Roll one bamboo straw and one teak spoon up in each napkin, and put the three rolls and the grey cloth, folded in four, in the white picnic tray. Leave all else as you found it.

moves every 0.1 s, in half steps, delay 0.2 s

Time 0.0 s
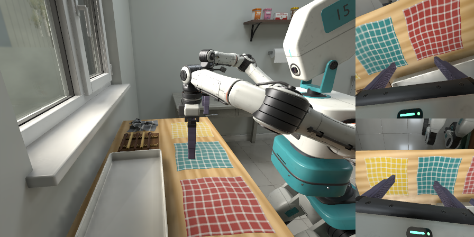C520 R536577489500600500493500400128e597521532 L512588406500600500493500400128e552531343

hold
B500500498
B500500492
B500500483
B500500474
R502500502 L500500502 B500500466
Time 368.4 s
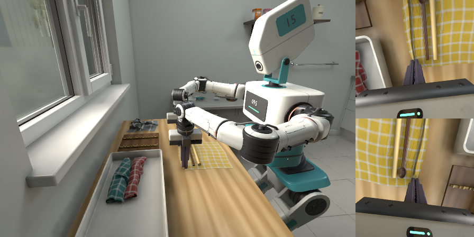C520 R502621475500600491400499491002e535554548 L506621425498600509600501510002e551559358

R504510502500500498506 L504510498500500498506
R504508502
L504510498
hold
hold
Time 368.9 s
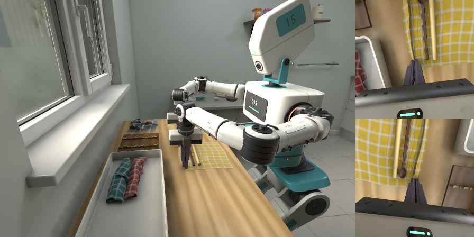C520 R502621475500600491400499491002e535554548 L506621425498600509600501509002e551559358

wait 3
R504504502502500500500 L504506496498500500500
R504498504502500502500 L504500496498500502500
R504492504500500504500 L504494496500500504500
R504484502499500506500 L504486496499500506500
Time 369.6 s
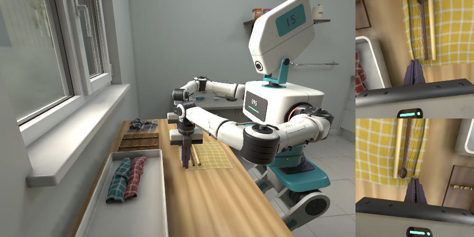C520 R503621475500600491400499491002e535554548 L507621425498600509600502509002e551559358

R504482502499500508500 L504484498499500506500
R504486502501500508500 L504486498497498508500
R506488503501500508500 L506486499497498510500
R508488503499500510500 L508488499499500510500
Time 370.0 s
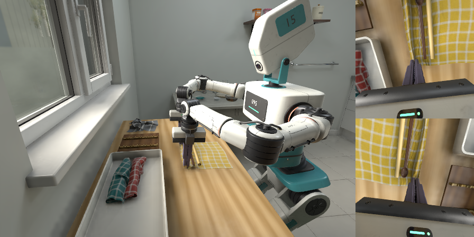C520 R504618475495599491401494490002e536552551 L508619425493599509599506509002e552558356

R510488503499500512500 L510488501499500512500
R514490503499500514500 L512490501499500514500
R514494503501500516500 L514492499499500514500
R516496503501500514500 L516496499497500514500
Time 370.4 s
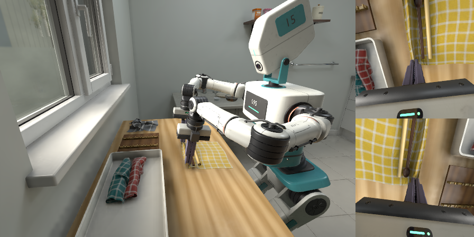C520 R506616475486599490402486491002e537550553 L510616425484598508598515510002e554556354

R516498503499500514500 L518498500497500514500
R518500504499500514500 L518500502499500514500
R520502504501500514500 L518500502499500514500
R520502504499500512500 L520502500499500512500
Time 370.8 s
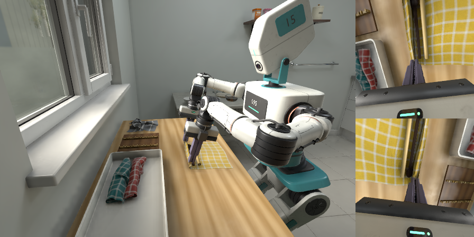C520 R509615476475596489404474491002e539549557 L513615426473596506596526509002e556555351

R518504504499500508500 L518504500499500508500
R514504501499500506500 L514506499497500506500
R512506501499500506500 L512506499497500506500
R512506503502500504500 L512506499
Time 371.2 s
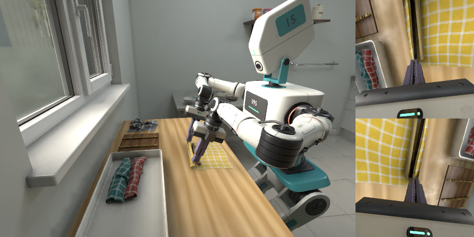C520 R513615476468594488406467491002e541549559 L517615426466594506594534509002e558555349

R510506503502502502500 L510506499500500504500
R506506501500502502500 L506506499
R504504502500500502500
hold
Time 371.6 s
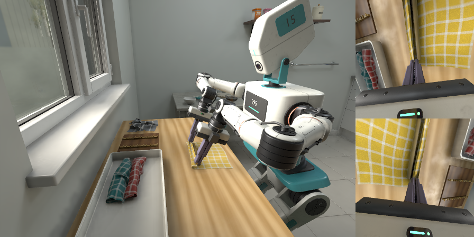C520 R515616476464593488407463491002e541549559 L519616426462592506592537509002e559556348

L500500500
hold
hold
hold
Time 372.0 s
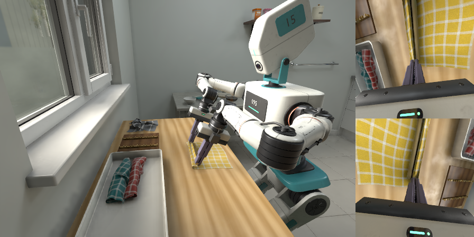C520 R516617476463592487408462491002e541549560 L520617426462592506592538509002e559556348

hold
R502500500503500494533 L502498498499500494533
R504500500503500488500 L504498500499500488500
R504500500501500486500 L504498500501500486500
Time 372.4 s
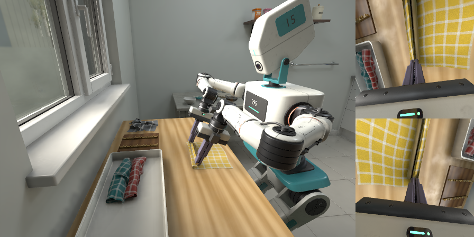C520 R516617476464592488408463491002e541549560 L520617426462592506592537509002e559556348

R504500502501500486500 L504498500501498486500
R502498500501500488500 L504498500501500488500
R502498498501500490500 L502500502501500492500
L502500500500500496500
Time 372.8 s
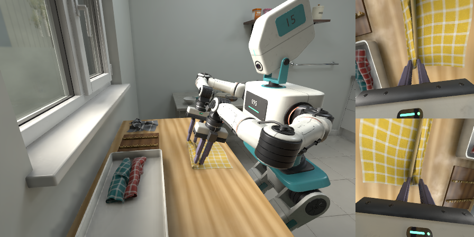C520 R517616477473596489404472491035e541549559 L521616426472596506596527510027e558556349

R504502500 L502502500
R510504501e502494500 L508502501
R516504501 L516504501
R520506502 L522506502
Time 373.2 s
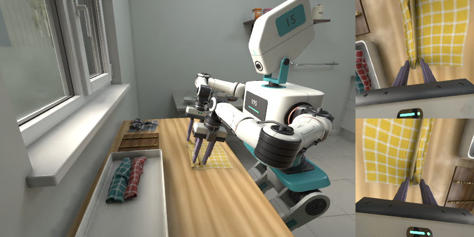C520 R517616476477597489403476491035e540549559 L521616426475596507596525509035e558556349

R522508502 L524508502
R526506502500500498500 L524508502500500496500e502492500
R528504503500500496500 L526504502e502494498
R528502503501500494500 L528500503500500496500
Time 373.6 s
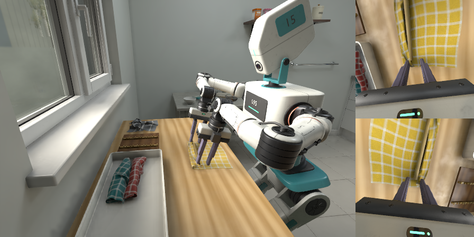C520 R522618477477597489403476491035e541549559 L526618427475597507596525509035e558556349

R526498502501500494500 L528498503501500494500
R528492503501500494500 L528494503501500492500
R532488503501500492500 L530488503501500492500
R534484503501500488500 L534484503501500490500
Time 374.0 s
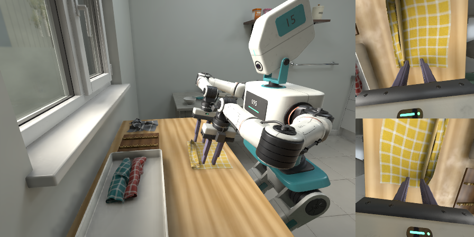C520 R528618477480597489403479490035e541549560 L532618427478597507597521509035e558555348

R534482503501500486500 L536482503501500486500
R532482503501500486500 L534482503501500484500
R530484503501500486500 L528484503501500486500
R518490502 L518492502
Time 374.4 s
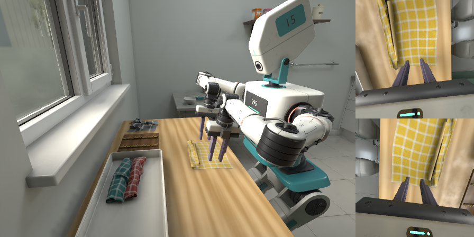C520 R535615478488599490401487490035e542547560 L539615428486599508599514509035e559554348

hold
hold
hold
R490498495498500500494 L490496503502500500494
R481494490496500498485 L479492506504500498485
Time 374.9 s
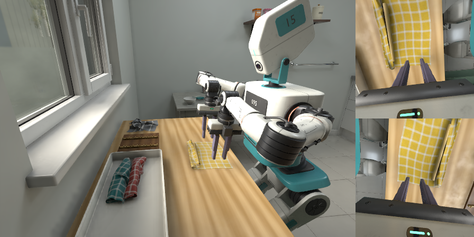C520 R539612479494599491401493490035e542547560 L543613428492599508599508510035e559553348

R475492486494500497500 L471492507506500499500
R472490481492500499476 L469490507508500501477
R468488479490498499500 L465488509510500501500
R466488479490498499490e500500500 L463488511510502499495
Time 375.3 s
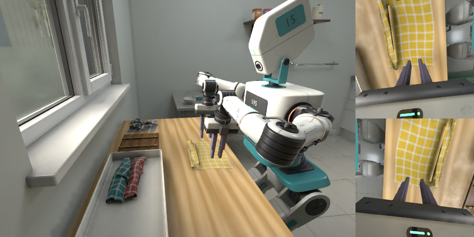C520 R535611477495599488401494491035e542547560 L539611429492599511599507510020e558553349

R464490479490500499500 L461490510510502499500
R464490479490500497495 L461490510510500501495e500504498
R466492477488500497500 L461492510512500501500e502498498
R464496477488500499500 L461496510512500501500e500504500
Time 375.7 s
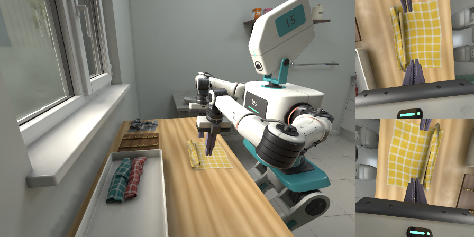C520 R528609472496598481401494490003e541548559 L531609431493598519599505509002e558555348

R462502474490500501500 L457502512512500503500
R458506472488498501500 L453508514512500503500
R457512470486498499500 L452512516512500501500
R459516470488500499500 L452516516512502501500
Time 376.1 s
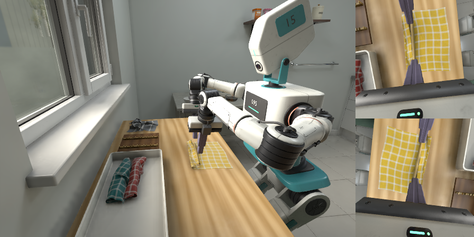C520 R520608467498596473401495491000e540550558 L522608434492596527599505510000e558556348

R466518475490500501500 L463518513510502503500
R476518482492500501500 L473518508508500503500
R487518493 L486518505
R494518497 L494520501
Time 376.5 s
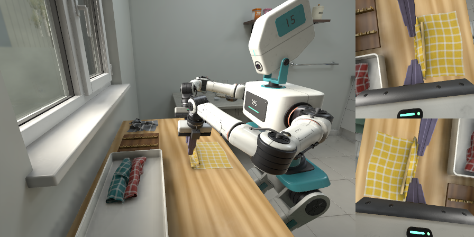C520 R511611460499593464401495490000e537555555 L512611437492593535599505509000e556561350

R498518500 L498520500
R500518500 L498520500
R500516500 L500516500
R498512502 L500512500
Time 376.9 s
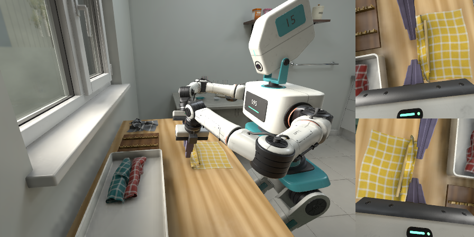C520 R509615459499593463401495490000e537558554 L510616438491593537599506509000e556563350

R500508502
hold
R500500500 L500500500
hold
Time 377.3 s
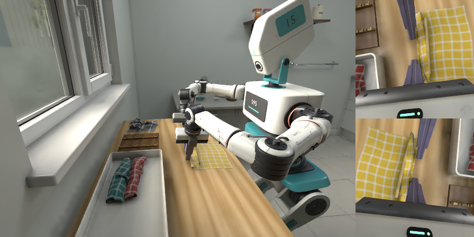C520 R509618459499593463401494490000e537559555 L510618438491593537599506510000e556565350

hold
R504500500 L504500500
R508500501 L510500501
R512500501 L512500501
R514500501 L514500501
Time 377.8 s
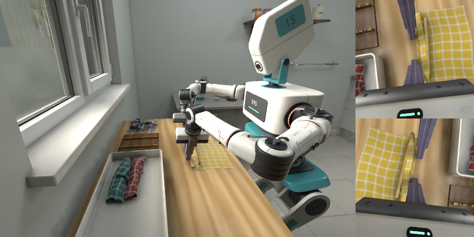C520 R509618459499593463401495490000e537559555 L510618438491593537599506509000e556565350

R514500501 L514500501
R514498501 L514498501
R514496501 L512496501
R516496501 L514494501
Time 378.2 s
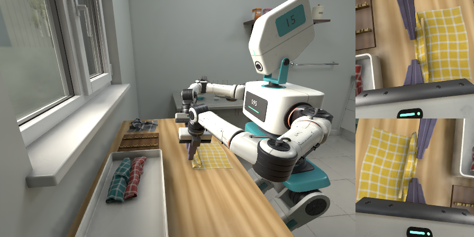C520 R513618460498593463401494490000e538559556 L513618438491593537599506510000e557565349

R516494501 L514492501
R514492501 L514490501
R514492501 L514492501
R514496501 L514496501
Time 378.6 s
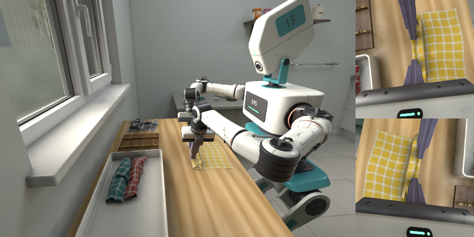C520 R516617460498593463401494490000e538558557 L516617438491593537599506510000e558564348

R510498501
hold
L500500500
hold
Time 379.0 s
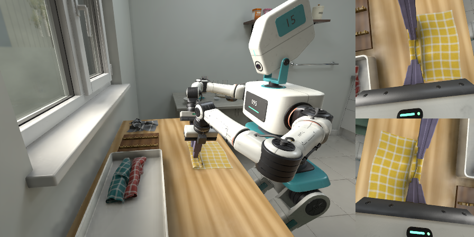C520 R518616460498593463401494490000e539558558 L519616438491593537599506510000e559564347

hold
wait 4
R506502501 L508502501
R514502501 L514504501
R518502502 L516502501
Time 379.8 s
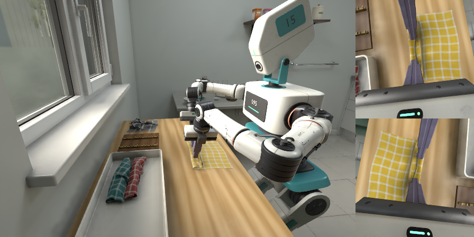C520 R518616460499593463401494490000e539558558 L519616438491593537599506510000e559563347

R516502501e504490504 L518502502
R516502501e504490504 L518502502
R518502502e503498506 L518502502
R518502502 L516502501
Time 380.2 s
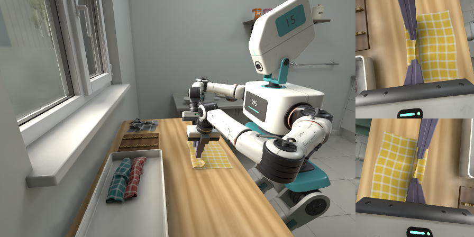C520 R522616460498593463401494490000e539557559 L522616439491593537599506509000e560564346

R516504501 L516504501
R514508501 L516508501
R514510501 L514510501
R514512503 L514512501
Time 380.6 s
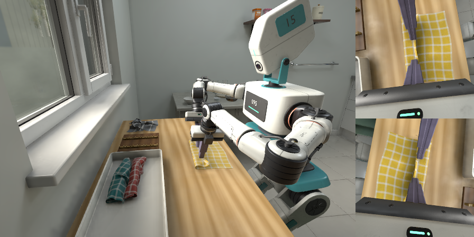C520 R525617461498593462401494490000e540557560 L526617439491593537599506510000e561564345

R516514503 L514512501
R516510503 L516508501
R520502504 L520500502
R526490504 L526490502
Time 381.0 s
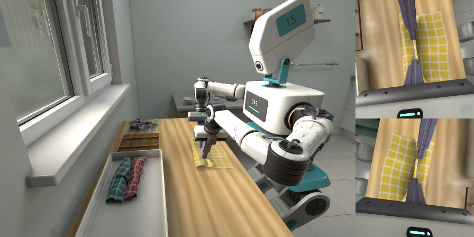C520 R529617461498592462401494490000e541557561 L529617439490592537599506510000e561564345

R526480502 L526480504
R518484502 L518484502
L506494501
hold
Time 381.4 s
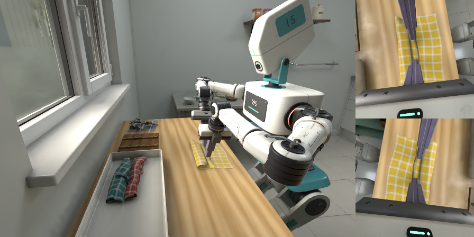C520 R533616462498593462401494490000e541556562 L533616440491593537599506510000e562563344

hold
R509500511504500498510 L509500493496500498510
R516500522510500499513 L519500486490500497513
R522498528514500499500 L528498480486500497500e498476504
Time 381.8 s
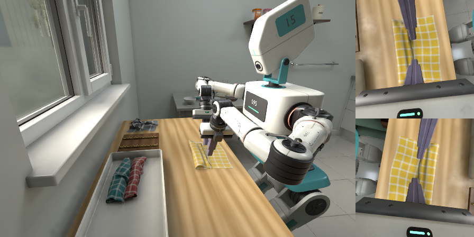C520 R534614462498593463401494490000e541555562 L535614440491593537599506510000e562562344

R525500534516500497521 L532500479484498495521
R529500539518502498500 L534500477482498494500
R529500539520502498507 L534500475480500494507
R529500537518500498500 L534500475482500494500
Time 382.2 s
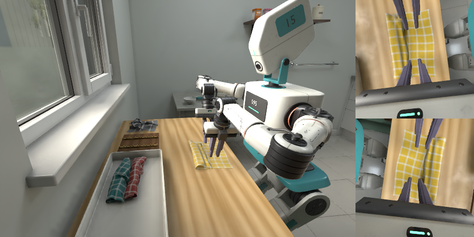C520 R538614467499595470401496490021e542553562 L539614437493595529599504510021e562559345

R525500534516500497504 L532500479484500495504
R520500528514500499500 L526500482486500497500
R514500519510500499500 L519500486490500497500
R509500511
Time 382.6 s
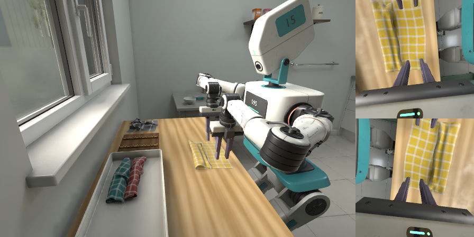C520 R545614476501599485400499491032e542549561 L548614431497599515600501510032e560555347

R504500502502500500500
L500500500498500500500
hold
hold
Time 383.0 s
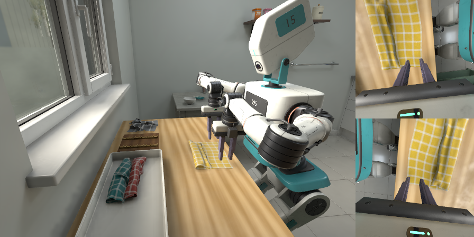C520 R547614479501599490400500491032e542548561 L550614429498599511600501510032e560554347

R487500493498498500495 L486500505504500500495
R473500487494500499486e500504500 L473500510506500501486
R463500483492500499500e500504502 L463502511508500501500
R458500480490500499478e498510498 L457502512508500501490
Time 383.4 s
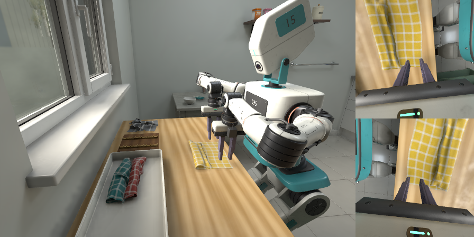C520 R546614478501599489400500490032e542548560 L549614429498599511600501510032e559554348

R454502478490500499500e496512496 L453500514510500501500
R454500476490500499496 L450500516510500501497
R456500478492500499500 L453500512510500501500
R459500482492500499495 L459500510508500503495
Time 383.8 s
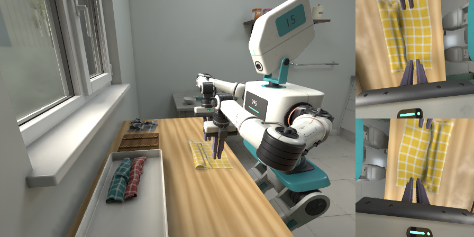C520 R537614474502598483400500490010e541550560 L540614432498598517600500510010e559556348

R467500485494500501500 L467500507506500503500
R477500490496500502500 L475500506504500500500
R484502495 L482502502
R488506497 L488506501
